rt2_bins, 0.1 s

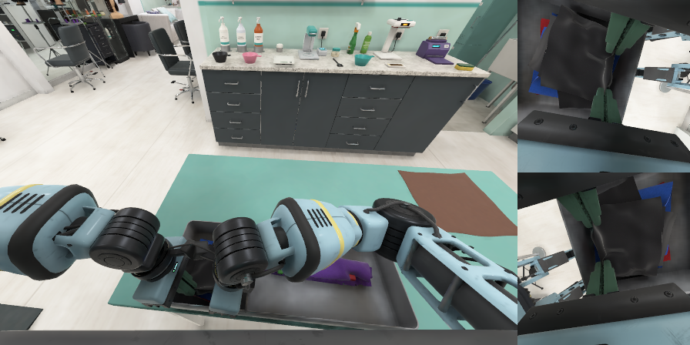R 273 73 873, -6 22 -97, 99 -11 -9, 3. L 281 154 871, -11 -22 -97, -99 11 9, 2. Base. Head 0 46. Camera 179 0 1346, 70 0 -72, 0 -100 0

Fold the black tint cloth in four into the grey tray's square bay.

0 127 128 128 128 128 128 247 128 128 128 128 128 128 247 128 128 128 128 128
